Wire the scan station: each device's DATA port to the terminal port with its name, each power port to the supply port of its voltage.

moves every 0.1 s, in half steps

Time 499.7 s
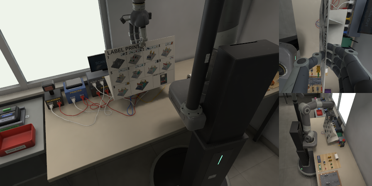C539 R496600480501600500460500592000t500488675i530509677m500508678r470509678e573510423

R406498456500498502500
R406498456
R408500458
R406500458
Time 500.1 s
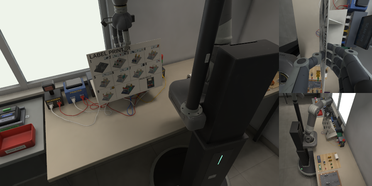C539 R475600471501600500459500591000t500488675i530509677m500508678r470509678e569513447

R405498454t500523488i500491496m500489495
R408498450e426536554
R415500442
R422498432
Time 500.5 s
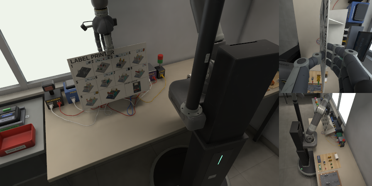C539 R454601460501600500459500591000t500488675i530509677m500508678r470509678e552521460

R433498417
R446498408
R457504405
R464512408
